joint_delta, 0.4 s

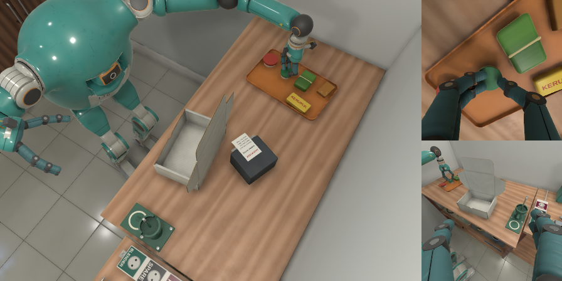R joints 22 80 66 134 -65 83 -77, 362 -278 1126, 62 57 -53, 68 -74 0, 126, tips 0 -75 146, 12 74 147, -12 74 147. L joints 81 76 -39 60 -100 98 -33, 578 518 846, 0 1 -100, 83 -56 -1, 17, tips 0 18 145, 12 -16 146, -12 -16 146. Torso joints 374. Base. Camera 908 -279 1904, -30 31 -90, 74 67 -1

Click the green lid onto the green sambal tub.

R500506494499498495501500 L484490496491498479495502t500501500i500498500m500498501 B500500500
